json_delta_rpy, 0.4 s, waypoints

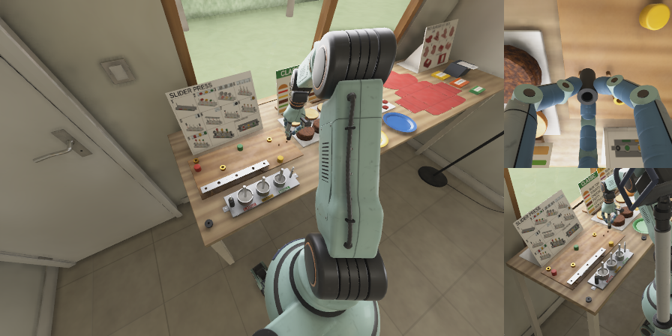R 472 -293 104, 0 0 -100, 53 85 -1, 16, tips 0 -16 146, 13 8 146, -14 9 146. Base. Head -30 55. Camera 35 173 670, 50 -29 -82, -50 -87 0

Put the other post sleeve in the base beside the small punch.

{"arm": {"position": {"x": -126.4, "y": 83.0, "z": 39.4}, "rotation": {"roll": 0.1, "pitch": 0.2, "yaw": 0.0}, "grip": 0.01, "thumb": {"thumb_x": 0.0, "thumb_y": 10.3, "thumb_z": -4.6}, "index": {"index_x": -12.2, "index_y": -7.8, "index_z": -7.0}, "middle": {"middle_x": 12.6, "middle_y": -7.6, "middle_z": -6.2}}, "base": {"forward": 0.0, "left": 0.1, "turn_left": 0.0}}
